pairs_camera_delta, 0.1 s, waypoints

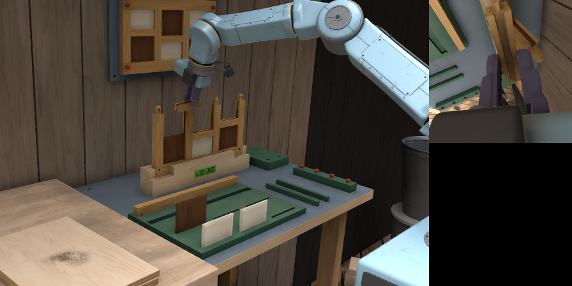R -58 -114 1347, -23 81 54, -66 -53 53, 17. Base. Camera 511, 5 -96 -28

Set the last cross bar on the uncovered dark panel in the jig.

position x=-35 y=-22 z=+15 rotation rx=+0.4 ry=-0.3 rz=-0.3 grip=-17 | base forward=+0 left=+1 turn_left=+0.0
